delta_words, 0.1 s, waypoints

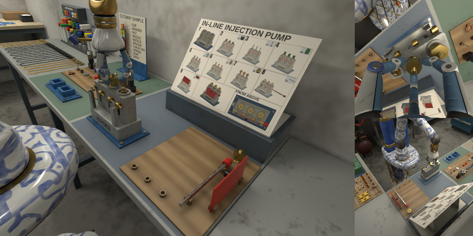R -193 246 602, 0 100 1, 30 -1 95, 41, tips 0 -29 146, 23 15 146, -25 14 146. Base. Camera 1237, 4 54 84, 100 -7 0

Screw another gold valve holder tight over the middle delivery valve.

R left 1 ccw 38 open 1t500500500i500499500m500500500 B500500500
